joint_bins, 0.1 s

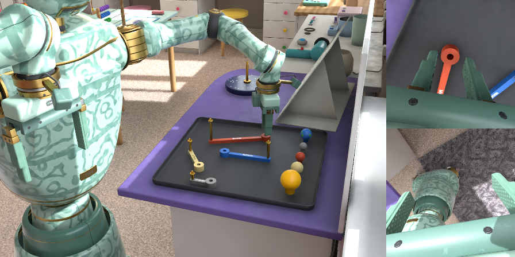R joints 141 59 -96 114 -109 129 -168, 451 -238 295, 0 0 -100, 0 -100 0, 110. L joints 116 77 -110 107 118 -97 98, 482 455 46, -1 -1 -100, 63 -78 0, 37. Torso joints 207. Base. Camera 1030 -595 671, -55 69 -47, 80 60 -5

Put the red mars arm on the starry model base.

128 128 128 128 128 128 128 255 125 128 128 127 125 132 126 86 128 128 128 128
